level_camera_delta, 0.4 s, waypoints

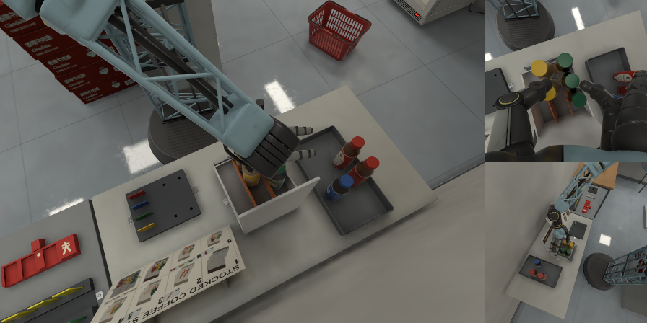R 33 624 300, 3 90 43, 100 -6 5, 51, tips 0 -38 175, 30 121 160, 0 36 178, -30 125 157. Base. Camera 902, -4 93 38, 100 4 0

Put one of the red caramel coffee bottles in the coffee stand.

R551504532505565498500t500500500i500504496m500500500r500500500 B500500500
